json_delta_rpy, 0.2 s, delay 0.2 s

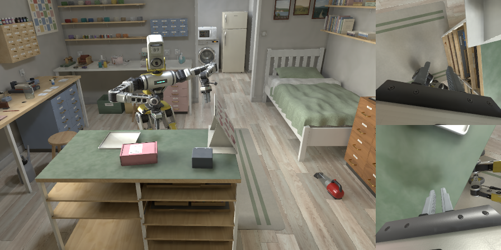R 441 -198 882, 0 0 -100, -100 6 0, 14. L 367 293 961, 26 0 -97, 49 -86 13, 41. Base. Camera 2062 -855 1704, -79 44 -42, 50 86 -3

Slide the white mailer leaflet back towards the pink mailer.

{"base": {"forward": 0.0, "left": 0.0, "turn_left": 4.7}}
